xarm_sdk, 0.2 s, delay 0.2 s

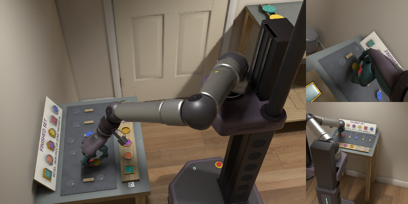R 601 131 889, 1 0 -100, 93 37 1, 14, tips 17 26 107, 17 66 108, 6 44 67, -10 41 60, -21 40 54. Base. Camera 486 878 1917, -10 -71 -70, -99 15 -1
arm.set_servo_cartesian([601.3, 131.4, 888.6, 179.7, 0.2, 111.5])
arm.set_gripper_position(125)
arm.move_thumb(17.2, 25.8, 107.1)
arm.move_index(17.3, 66.0, 108.3)
arm.move_middle(6.5, 43.8, 66.9)
arm.move_ring(-9.8, 40.7, 59.9)
arm.move_little(-21.4, 40.1, 54.0)
base.move(0.0, 0.0, 0.0)

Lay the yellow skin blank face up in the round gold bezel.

arm.set_servo_cartesian([540.6, 50.4, 890.3, 180.2, -0.1, 113.2])
arm.set_gripper_position(89)
arm.move_thumb(17.1, 28.3, 105.8)
arm.move_index(17.4, 62.0, 106.9)
arm.move_middle(6.5, 44.6, 66.4)
arm.move_ring(-10.0, 40.8, 59.9)
arm.move_little(-20.4, 40.1, 54.7)
base.move(-0.1, 0.1, 0.0)
